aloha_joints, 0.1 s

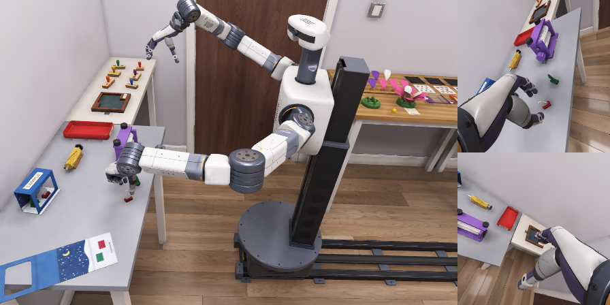R joints 111 17 -71 73 71 -98 53, 623 -47 332, 0 0 -100, 100 0 0, 96, tips 15 -12 123, 21 106 124, 4 106 125, -13 107 122, -28 104 102. L joints 111 66 -117 73 125 -56 -43, 609 438 75, 0 0 -100, -76 64 0, 45, tips 15 -17 124, 23 -77 125, 7 -77 125, -10 -40 66, -21 -39 59. Torso joints 546. Base. Camera 213 1198 860, 7 -79 -61, -99 -14 7
[1.931, 1.145, -2.036, 1.279, 2.182, -0.976, -0.759, 0.47, 0.015, -0.017, 0.124, 0.023, -0.077, 0.125, 0.007, -0.077, 0.125, -0.010, -0.040, 0.066, -0.021, -0.039, 0.059, 1.933, 0.289, -1.244, 1.280, 1.238, -1.717, 0.922, 1.00, 0.015, -0.012, 0.123, 0.021, 0.106, 0.124, 0.004, 0.106, 0.125, -0.013, 0.107, 0.122, -0.028, 0.104, 0.102, 0.546, 0.000, 0.000, 0.000]

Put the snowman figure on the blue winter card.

[1.930, 1.124, -2.039, 1.279, 2.166, -0.959, -0.715, 0.47, 0.015, -0.017, 0.124, 0.023, -0.077, 0.126, 0.007, -0.077, 0.125, -0.010, -0.040, 0.066, -0.021, -0.039, 0.059, 1.933, 0.289, -1.244, 1.280, 1.238, -1.717, 0.922, 1.00, 0.015, -0.012, 0.123, 0.021, 0.106, 0.124, 0.004, 0.106, 0.125, -0.013, 0.107, 0.122, -0.028, 0.104, 0.102, 0.546, 0.000, 0.000, 0.000]
